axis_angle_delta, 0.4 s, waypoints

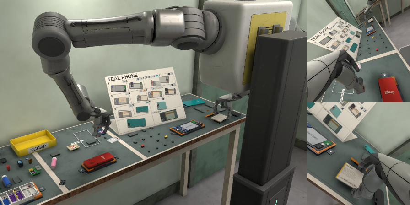R 356 -391 26, 2 0 -100, 100 2 2, 58, tips 12 13 134, 25 87 135, 7 87 135, -11 44 66. L 473 315 96, 0 0 -100, -35 94 0, 10, tips 17 -32 122, 18 -70 124, 7 -47 80, -11 -43 72. Base. Camera -518 901 697, 69 -62 -37, -66 -75 2

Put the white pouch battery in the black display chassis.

right position: 0.5 2.4 2.7; rotation: 0.20 0.76 -0.62 0.8; gripper: 4.3; thumb: 0.1 1.0 -0.1; index: -0.1 -0.5 0.0; middle: 0.0 -0.6 -0.1; ring: 0.0 0.1 -0.4
left position: 0.0 0.0 0.0; gripper: 1.0; thumb: 0.1 -0.1 0.0; index: 0.0 0.0 0.0; middle: 0.0 0.0 0.0; ring: 0.0 0.0 0.0
base: 0.0 0.0 0.0
